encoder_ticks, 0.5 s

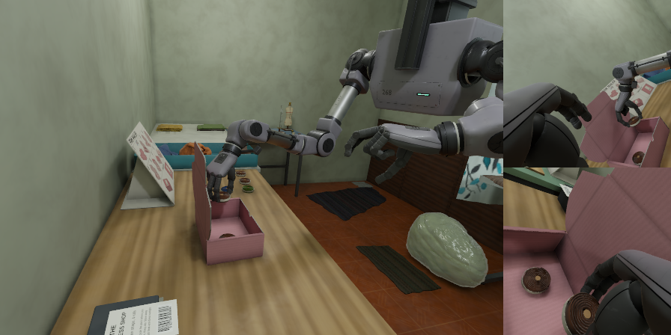R joints 28 -3 79 12 -74 -26, 622 -200 900, 0 -1 -100, 89 45 -1, 49, tips 15 14 124, 23 77 125, 5 78 125, -12 42 56, -28 40 51. L joints -1 36 137 72 -58 -22, 443 173 1099, 32 -48 -82, -48 67 -57, 72, tips 15 -3 124, 24 -90 125, 5 -90 125, -11 -40 66, -27 -38 59. Torso joints 678. Base. Camera 935 536 1256, -47 -83 -31, -88 48 6
2363,2010,2951,2189,1207,1750,49,15,14,124,23,77,125,5,78,125,-12,42,56,-28,40,51,2032,2457,3609,2872,1393,1800,72,15,-3,124,24,-90,125,5,-90,125,-11,-40,66,-27,-38,59,678,0,0,2048

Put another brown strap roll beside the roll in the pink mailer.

2383,1993,2917,2195,1217,1716,34,17,36,120,22,66,123,5,65,122,-12,42,56,-27,39,51,2032,2458,3608,2874,1394,1800,72,15,-3,124,25,-91,125,5,-90,125,-11,-40,67,-27,-38,59,678,0,0,2048
